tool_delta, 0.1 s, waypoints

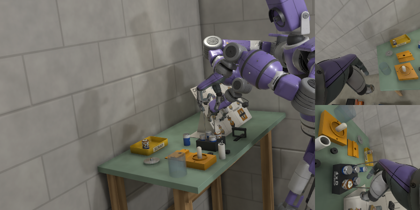R 230 506 1711, -3 82 58, -100 0 -6, 28, tips 15 17 124, 15 77 125, 7 43 74, -10 40 66. L 156 347 1334, -1 100 1, 98 1 -21, 20, tips 15 -23 124, 15 -72 126, 6 -43 74, -10 -41 66. Base. Camera 643, -2 23 97, 99 11 0

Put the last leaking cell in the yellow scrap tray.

R527500538500502500499t500500500i500500500m500500499r500500499 L500501500501499500499t500500500i500500500m500500500r500500499
